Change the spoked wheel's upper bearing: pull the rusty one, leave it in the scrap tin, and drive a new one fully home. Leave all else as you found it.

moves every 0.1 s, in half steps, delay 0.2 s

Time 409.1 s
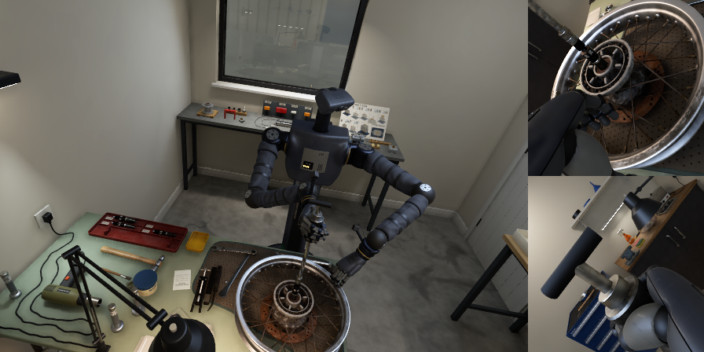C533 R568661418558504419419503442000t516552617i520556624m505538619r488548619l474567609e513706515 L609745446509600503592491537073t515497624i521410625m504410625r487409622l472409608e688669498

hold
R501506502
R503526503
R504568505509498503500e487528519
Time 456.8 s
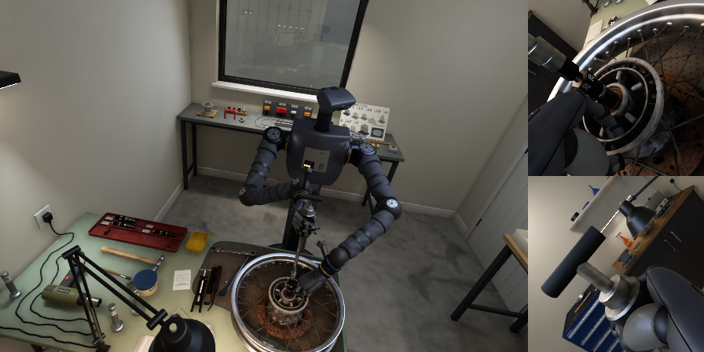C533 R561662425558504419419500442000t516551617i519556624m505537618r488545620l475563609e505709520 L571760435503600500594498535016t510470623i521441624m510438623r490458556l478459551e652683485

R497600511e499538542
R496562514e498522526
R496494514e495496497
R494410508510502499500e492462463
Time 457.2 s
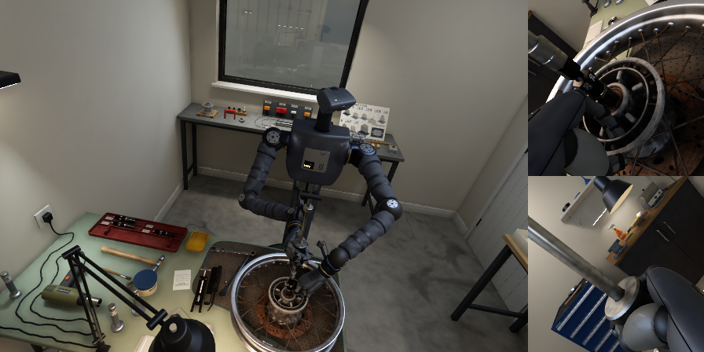C533 R561699425559505419419500441000t516551617i519556624m505537618r488545620l475563609e505726535 L571760435502600500594498535016t510470623i521441624m510438623r490458556l478459551e652683485

R494312502e494418418
R496234499e505368382
R499310503e508396415
R499550504e493520517
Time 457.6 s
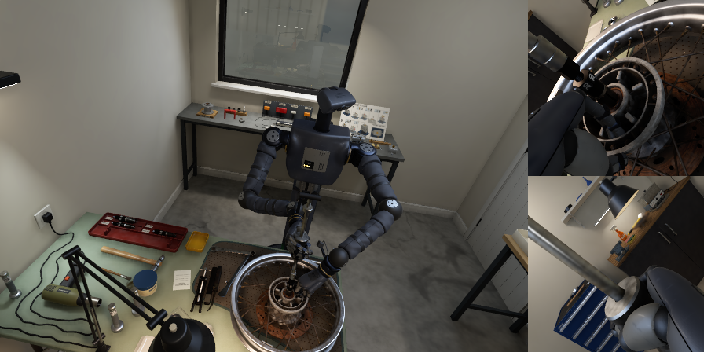C533 R561682424559505419419501441000t516551617i519556624m505537618r488545620l475563609e504719528 L571760435503600500594498535016t510470623i521441624m510438623r490458556l478459551e652683485

R496702508e488598586
R496706508e497590585
R497626511e501550552
R498574513e499526530
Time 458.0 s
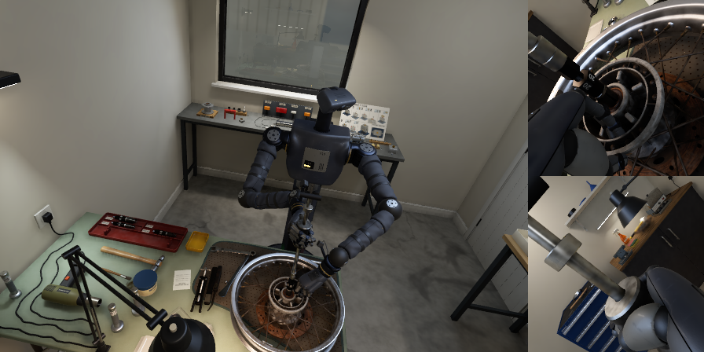C533 R561682425559506419419500441000t516551617i519556624m505537618r488545619l475563609e504719528 L571760435503600500594498535016t510470623i521441624m510438623r490458556l478459551e652683485

R498526513e497508509
R496444508e492476475
R495354504e491438435
R496262499e499386395
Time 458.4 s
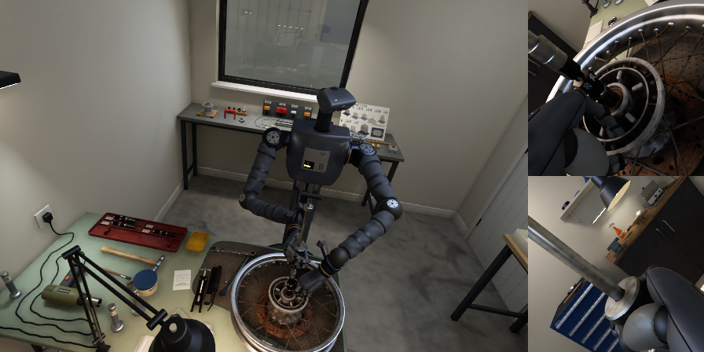C533 R561701425559505420420500441000t516551617i519556624m505537618r488545619l475563609e505727536 L571760435502600500594498535016t510470623i521441624m510438623r490458556l478459551e652683485

R497248499e510364389
R499446503e501466472
R497670505e490588571
R498718507e492598589
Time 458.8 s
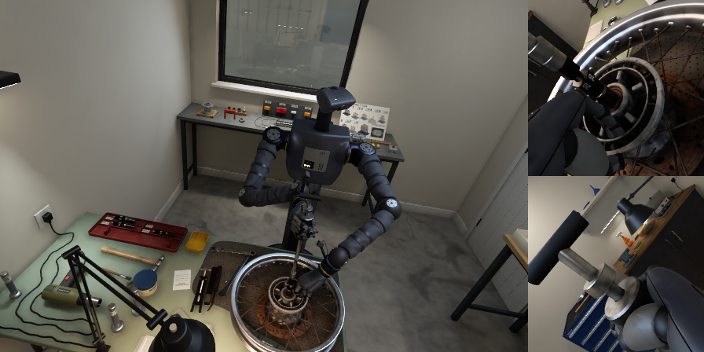C533 R561660425558506419419502442000t516551617i519556624m505537618r488545619l474563609e505707519 L571760435503600500594498535016t510470623i521441624m510438623r490458556l478459551e652683485

R499658509e499562566
R498590513e500532538
R498552513e499518522
R497476509e494490489
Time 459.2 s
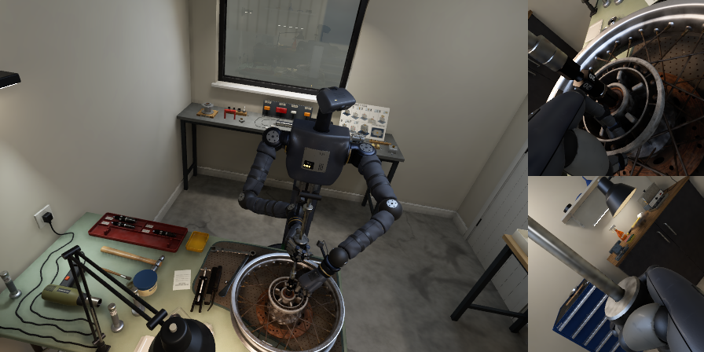C533 R561692425559505419419500441000t516551617i519556624m505537618r488545619l475563610e505724534 L571760435503600500594497535016t510470623i521441624m510438623r490458556l478459551e652683485

R495392504e491456453
R496294499e495408409
R497226497e508358379
R500352500e507416432
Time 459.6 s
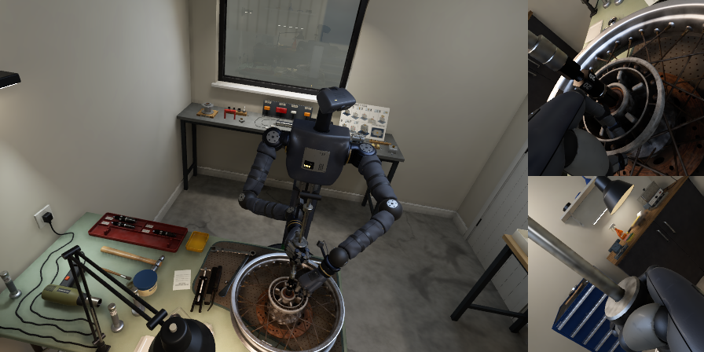C533 R561696425559505420419500441000t516551617i519556624m505537618r488545619l475563610e504723532 L571760435502600500594498535016t510470623i521441624m510438623r490458556l478459551e652683485

R499600503e492548539
R498712507e489602588 L513530506
R498690507e497582581
R499614511e501542548
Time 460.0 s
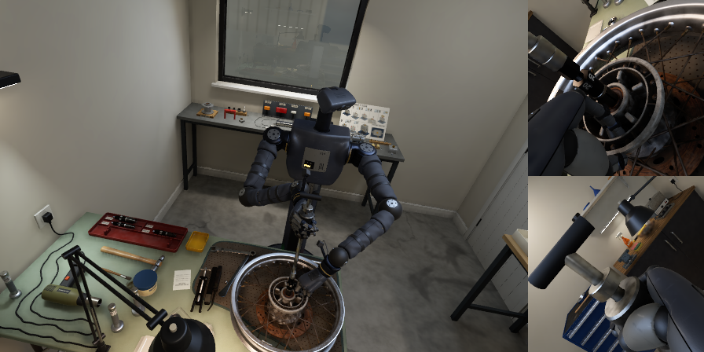C533 R561671425558506419419501442000t516551617i519556624m505537618r488544619l475563609e504714523 L571760435502600500594498535016t510470623i521441624m510438623r490458556l478459551e652683485

R500568513e501522527
R497510509e497502503
R496426506e493470466
R496332501e492428425
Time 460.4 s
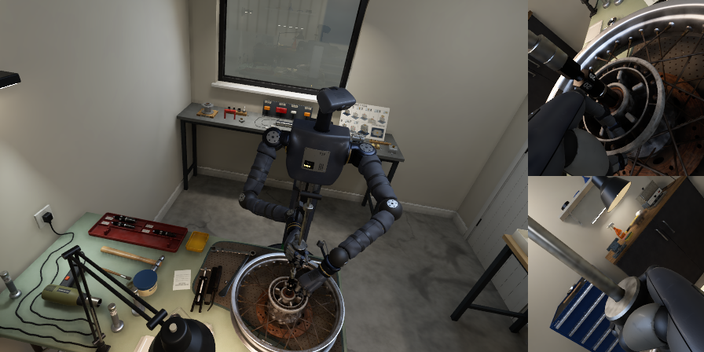C533 R561701425559505420419500441000t516551617i519556624m505537618r488545619l475563610e505727536 L571760435502600500594498535016t510470623i521441624m510438623r490458556l478459551e652683485

R497246499e503376387
R499276498e511378399
R500496500e498492494
R499688504e491596581
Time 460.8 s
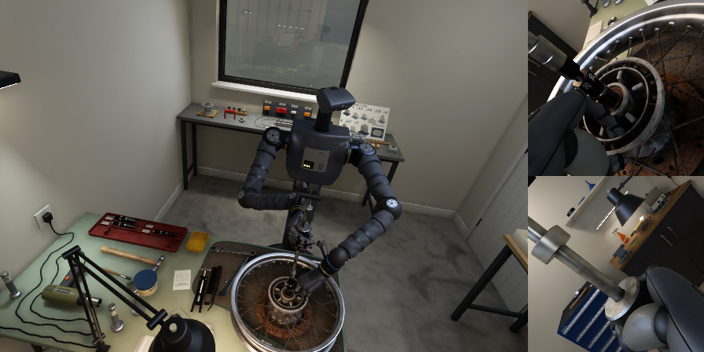C533 R561670425558505419419501442000t516551617i519556624m505537618r488545619l475563610e505713523 L571760435503600500594498535016t510470623i521441624m510438623r490458556l478459551e652683485

R498714507e494596589
R501642508e501556559
R499580511e501528534
R499550511e501516521
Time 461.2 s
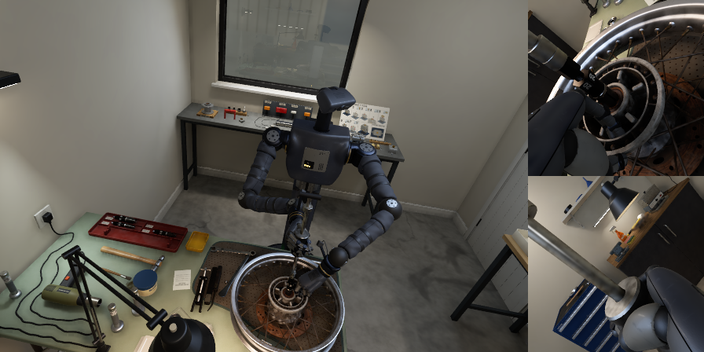C533 R561691425559506419419500441000t516551617i519556624m505537618r488545619l475563610e504723532 L571760435503600500594498535016t510470623i521441624m510438623r490458556l478459551e652683485

R497522511e499506509
R497504509e496500501
Re497498497
hold
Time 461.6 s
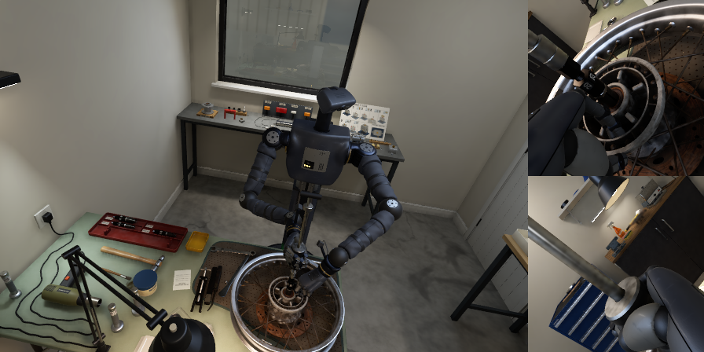C533 R561704425559505420420500440000t516551617i519556624m505537618r488545619l475563610e505727537 L571760435502600500594498535016t510470623i521441624m510438623r490458556l478459551e652683485

L512528504t508463484i499517493m495517493r500499500
R497486509 L508518504501500496500t503486496i500506498m498506498r500499500
R497474509 L503506501499500498500t500501500i500499500m501500500r500501500
R495454510 L502504499t501502500i500498500m501498500r500501500
R496434512e489474474 L503504501t501502500i499496500m501497500
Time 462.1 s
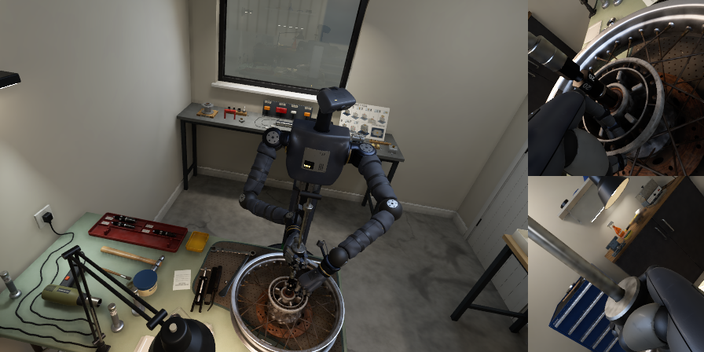C533 R561704425560505420420500440000t516551617i519556624m505537618r488545619l475563610e505727537 L571760435503600500594498534016t509471624i520441624m509438624r490457556l478459551e653683485

R494416513e488464464 L505498503t501503499i499495500m501495500
R493410511e491460461 L505492503t503504500i501492501m500493501r500500503l500500503
R492406509e495456460 L509478501t504502501i502491501m497493502r500501504l500501503
R492406509e495454460 L518464503i502494501r500501507l501502506
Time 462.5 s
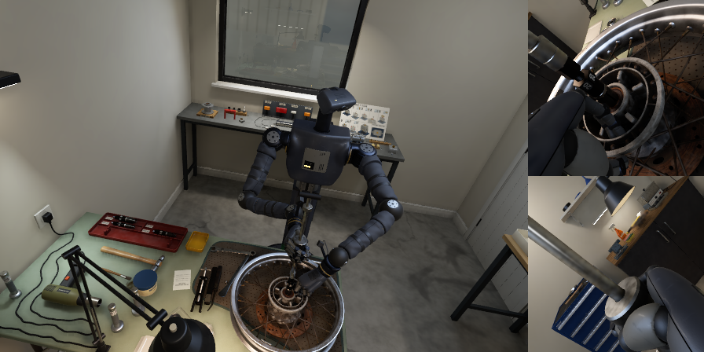C533 R561692425559505420419501441000t516551617i519556624m505537618r488545619l475563610e504723533 L571760435502600500594498534022t510474623i521438624m510435623r490458556l478459551e653683485

R490414508e496454461 L534456506500498500500t502499501i502498501m498502501l500501504
R490426508e498460467 L549454507500496500500t501499500i501501500m499503500r500501504l500500503
R490444508e498468475 L559460501501488504500t501499500m499503500r500500502l500500502
R491464505e496476482 L561468494501478508500r500500502
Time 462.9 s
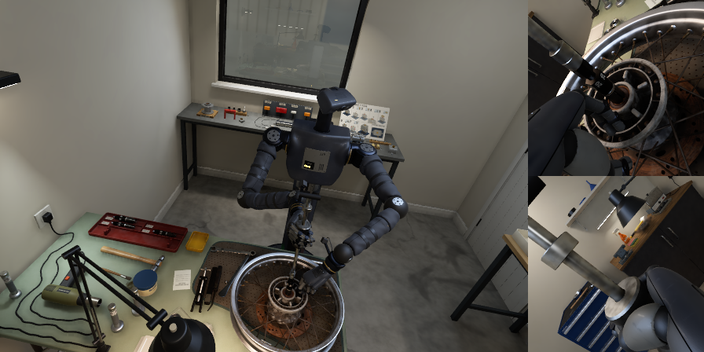C533 R560676425559506419419501441000t516551617i519556624m505537618r488545619l475563610e503715525 L574755435503600500594497535032t514476624i523430625m508428625r490459562l478460556e658679486

R491478505e496484489 L554482486503462514500r500500502
Re496488493 L541494478502448518500l501500501
L527504472502440520500e533506516
L518506471504436524500e528546520
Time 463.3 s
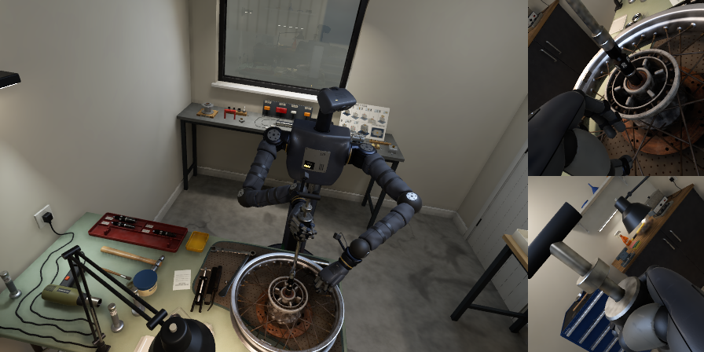C533 R560667426559506419419501441000t516551617i519556624m505537618r488544619l475563610e503712522 L589747433496600501586503551028t515475624i524432625m507432625r490460565l478460558e672674489

L515510470502430527500l500501501e524580528
L520510466502426525500e514584529
L522510465502426525500e502574525
L520510466502426527500e490566520
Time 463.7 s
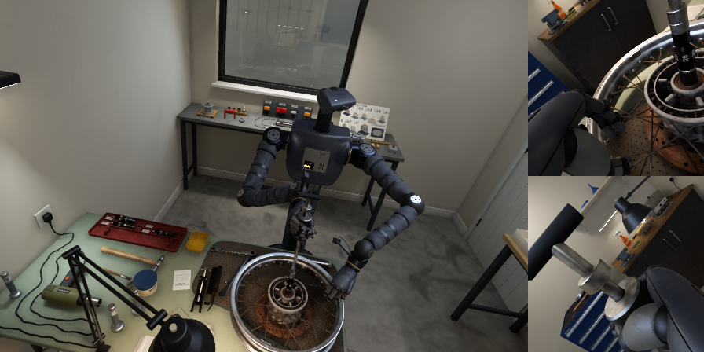C533 R560667426558506419419501441000t516551617i519556624m505537618r488544619l475563609e503711522 L593749426479598497550513585028t515475624i524432625m507432625r490460566l479461559e678682494

L516510467501424527500e477560514
L515510468501424527500
L515510468502426527500
L515512468502426527500
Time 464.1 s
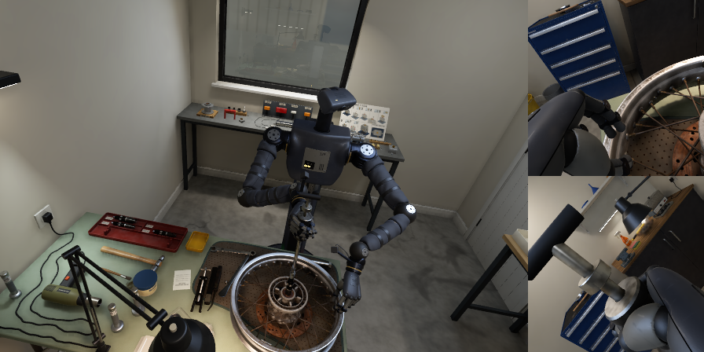C533 R560667426558506419419501441000t516551617i519556624m505537618r488544619l475563609e503711522 L598751417465592483493516599028t515475624i524432625m507432625r490460566l479461560e677697498

L511510471501432523500e446530495
L510508478502442518500e448518490
L505504484503458514500
L501504491501474510500
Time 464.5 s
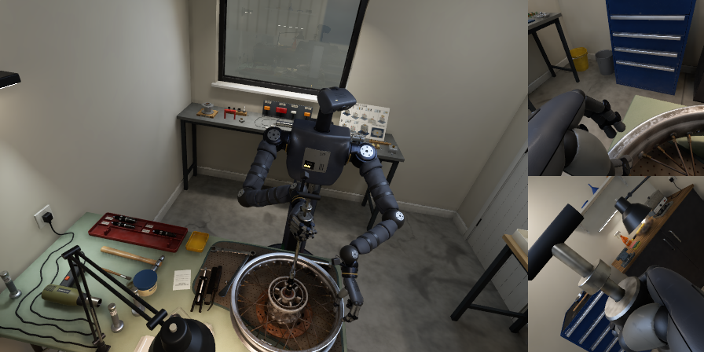C533 R560667426558506419419501442000t516551617i519556624m505537618r488544619l475563609e503711522 L602754409461585464441507580028t515475624i524432625m507432625r490460566l479461560e667706499

L501500497499486504500
hold
L497496503
hold
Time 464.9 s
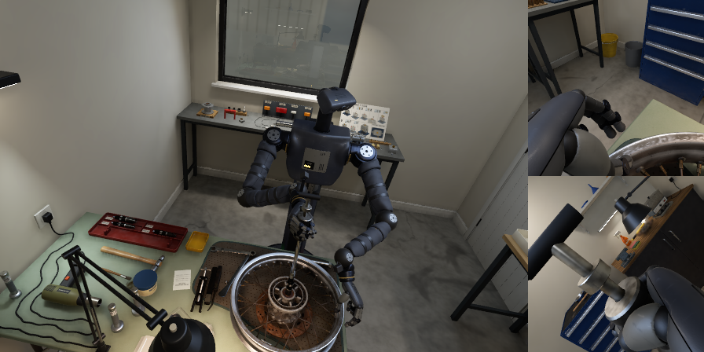C533 R560667426558506419419501442000t516551617i519556624m505537618r488544619l475563609e503712522 L603755405463582456424500565028t515475624i524432625m507432625r490460566l479461560e660708498

hold
hold
L497496503
L493494504
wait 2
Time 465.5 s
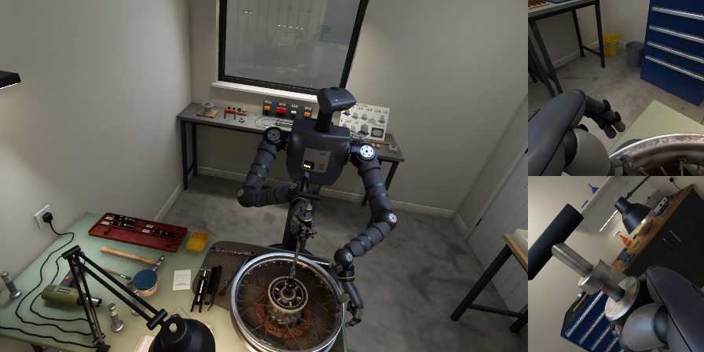C533 R560667426558506419419501442000t516551617i519556624m505537618r488544619l475563609e503712522 L603755405464582456424501565028t515475624i524432625m507432625r490460566l479461560e660708498

hold
Lt500501500i500498501
Lt500508501i500489502m500494501r500501505l500500501
Lt500522502i499477502m499481502r499498525l501503513
Lt500531500i498469499m498474502r497473550l499491537
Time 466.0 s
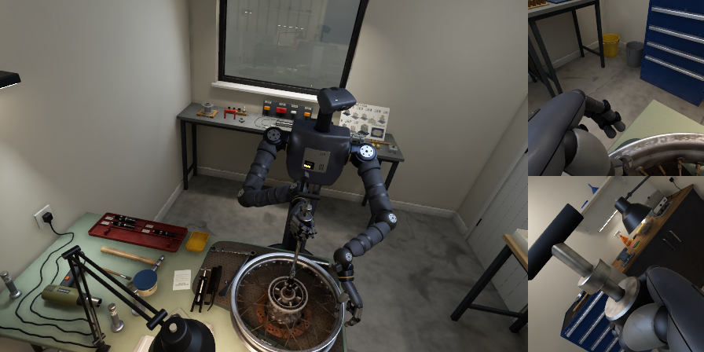C533 R560667426558506419419501442000t516551617i519556624m505537618r488544619l475563609e503712522 L603754406464582456424501565030t515476624i524430626m507432625r490460566l479461560e660708498

Lt501529497i497477497m498473500r496445550l495458547
Li498485497m498479498r498437529l492434529
Rt505528481i501476488 Lm499487498r500462507l494448508
Rt505527480i501477488 Lr501480498l499476495
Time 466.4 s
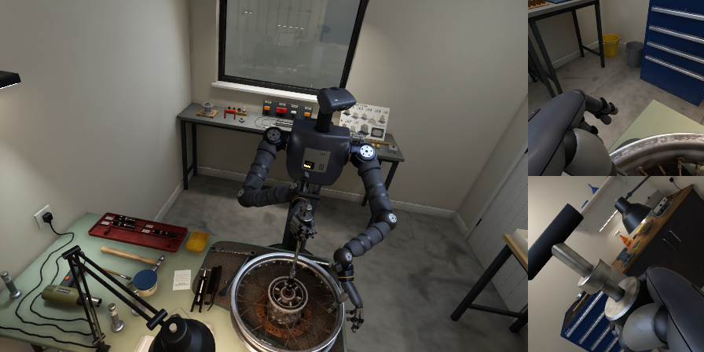C533 R560667426558506419419501441000t516551617i519556624m505537618r488544619l475563609e503712522 L603754406464582456424501565091t515507624i521399626m505403627r487424622l476440606e660708498

Rr500499500l498496499 Ll500491496
Rm500499500 Ll500493497
Rt505528482
Rt505527482i502478489
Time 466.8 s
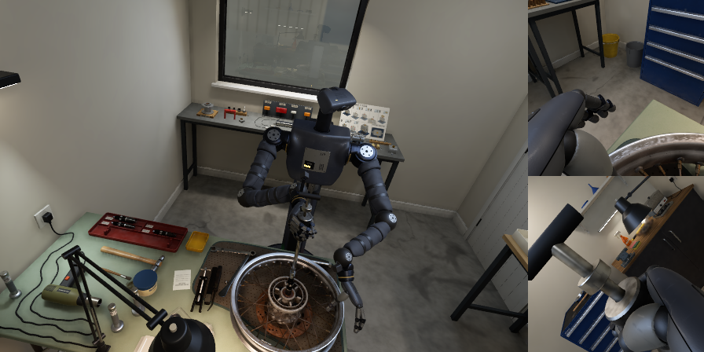C533 R560667426558506419419501442000t516551617i519556624m505537618r488544619l475562609e503712522 L603754406464582456424501565096t515512623i521394624m504394626r488394622l472399604e660708498

Rt505528482i501477489
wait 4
L496500501t500492502i500506502m500503500r500503500l500503502
L496502499t500483502i500516502m500512500r500512500l500510505
L493508498i500515501l500510505
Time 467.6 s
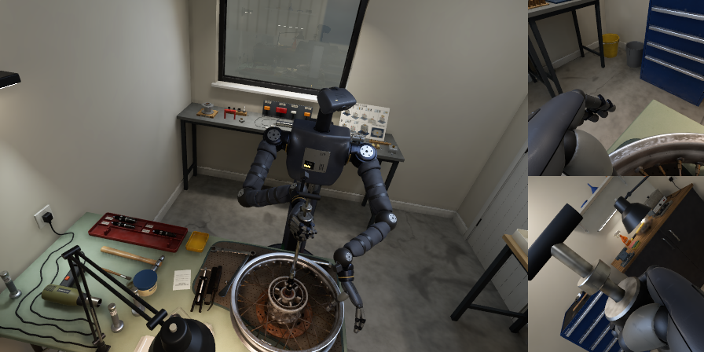C533 R560667426558506419419501442000t516551617i520556624m505536618r488544619l475562609e503712522 L603755406464582456424501565096t515512623i521394624m504394626r488393622l472397603e660708498

L490514495t500488500m500511500r500511500l500510504
L489518491t499491499i500508499m500511499r500511500l500510502
L486520490t499497500i500504500m500511500r500511500l500504501
L486522490500500500500t500496500i500504500m500505500r500504500l500503500
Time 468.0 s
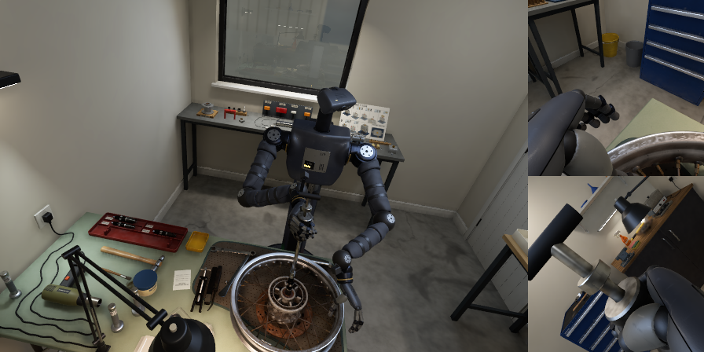C533 R560667426558506419419501442000t516551617i520556624m505536618r488544619l475562609e503712522 L602756405464582456424501565074t516497625i521410626m504405626r488404622l472406608e657709498

L486524490t500499500i500501500m500499500r500504500l500501500
L488524489t501491500i500504500m500500499
L486522490t500499500i500502500m500503500
L489518491t500492499i500505500m500504500
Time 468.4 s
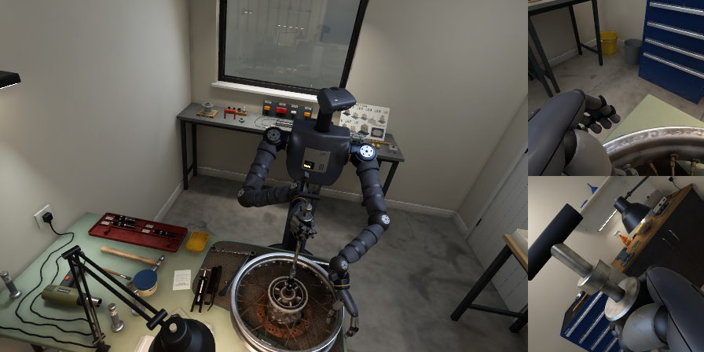C533 R560667426558506419419501442000t516551617i520556624m505536618r488544619l475562609e503712522 L599763401463582457424500565061t515490625i521415626m504414625r488414622l472414609e651710497

L489514493t500503500i500499500
L492508496i500499500
L496504499t500498500i500504500m500504500r500504500l500504500
R491488505 L496500501i500505500m500505500r500505500l500505500
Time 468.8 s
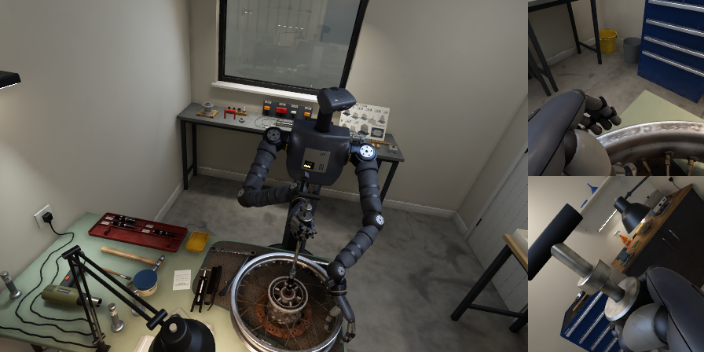C533 R560667426558506419419501442000t516551617i520556624m505536618r488544619l475562609e503712522 L597768399463582457424500565051t515484624i521419626m504417625r488417622l472414609e645711497

R493482504 Li500505500m500505500r500505500
R493472504 Lt500496500i500505500m500505500r500505500l500505500
R494464502 Lt500496500i500505500m500505500r500506500l500505500
R496460501 L499498503i500506500m500505500r500506500l500505500
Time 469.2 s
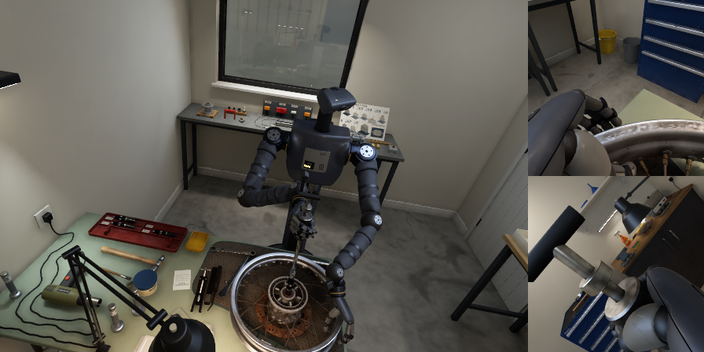C533 R560666426558506419419501442000t516551617i520556624m505536618r488544619l475562609e504711521 L596769398463582457424500565046t515483624i521422626m504421625r488421622l472419609e644711497

R496462501 Lt500497500i500506500m500505500r500506500l500505500
R498472501 Lt500497500i500506500m500505500r500506500l500505500
R496472501 Lt500496500i500506500m500505500r500506500l500505500
Re496476487 Lt500496500i500506500m500505500r500506500l500505500
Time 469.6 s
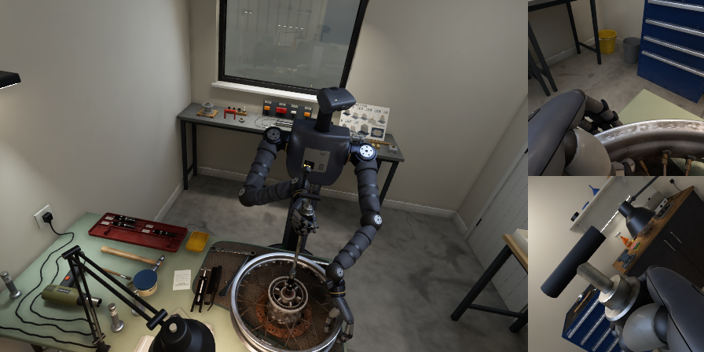C533 R560661425558506419419502442000t516551617i520556624m505536618r488544619l475563609e505708519 L596769398463582456424500565036t515480624i521429626m504427625r488428622l472425609e644711497

R500472506 Lt499496500i500506500m500505500r500506500l500505500
Lt499496500i500506500m500505500r500506500l500505500
Lt500496500i500506500m500505500r500506500l500505500
Lt500495500i500506500m500505500r500506499l500506500
